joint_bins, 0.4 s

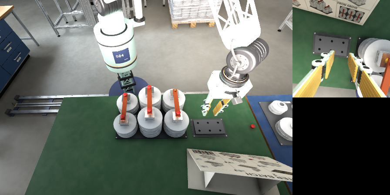R joints -21 48 90 -1 43 42, 831 304 206, -1 -2 -100, -34 -94 2, 42. Torso joints 202. Base. Camera 1078 -78 852, -56 14 -82, 32 94 -6

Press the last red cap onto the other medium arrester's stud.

113 151 93 128 140 143 61 128 128 128 128
